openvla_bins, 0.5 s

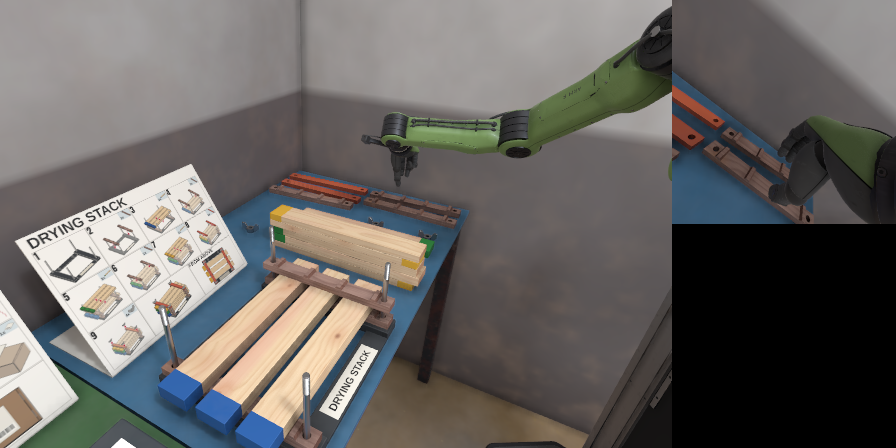R 195 -140 1199, 8 80 60, 43 -57 70, 41, tips 15 18 125, 24 75 126, 7 75 126, -10 40 66. Base. Camera 609, 3 -87 -50

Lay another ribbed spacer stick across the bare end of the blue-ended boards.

127 128 127 128 128 128 110 128 128 128 128 128 128 128 128 128 128 128 128 135 128 113
